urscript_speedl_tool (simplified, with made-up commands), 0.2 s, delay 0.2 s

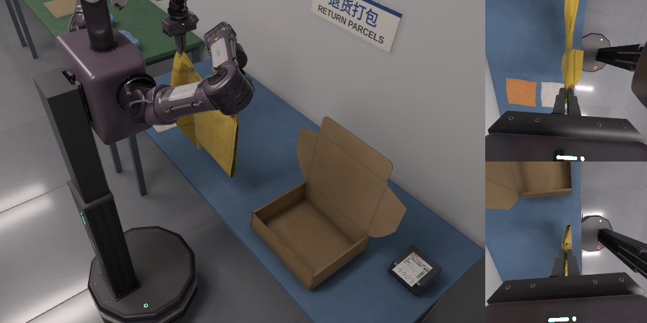R -1 830 1080, 1 100 0, -79 1 -61, 4. L -195 744 1330, 1 100 0, -79 1 -61, 4. Base. Camera 2042, 2 70 71, 100 -4 0

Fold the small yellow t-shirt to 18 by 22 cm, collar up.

right: speedl(in_tool([0.002, -0.072, 0.069, 0.07, 0.01, 0.00]), a=5)
right: rq_move(241)
left: speedl(in_tool([0.004, -0.086, 0.068, 0.09, 0.00, 0.00]), a=5)
left: rq_move(255)
set_base([0.000, 0.000, 0.00])
